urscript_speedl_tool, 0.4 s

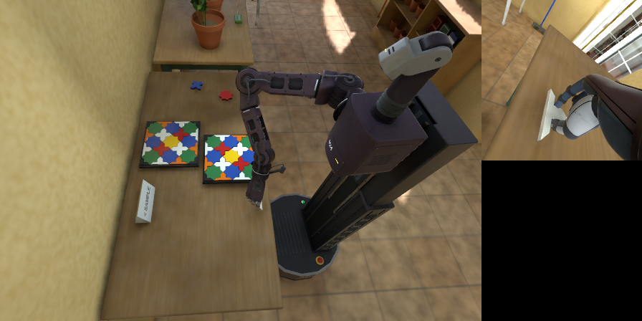R 121 934 398, 0 100 0, -24 0 -97, 7, tips 10 25 103, 19 53 105, 6 36 57, -8 33 51, -17 33 46. Base. Camera 979, 5 85 53, 100 -6 0

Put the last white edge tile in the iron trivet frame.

speedl(in_tool([-0.021, -0.226, -0.018, -0.01, -0.01, -0.37]), a=5)
rq_move(255)
set_thumb([0.005, 0.002, 0.001])
set_index([0.000, -0.002, 0.000])
set_middle([0.000, 0.000, -0.004])
set_ring([0.000, 0.000, -0.005])
set_little([-0.001, 0.000, -0.005])
set_base([0.000, 0.000, 0.000])
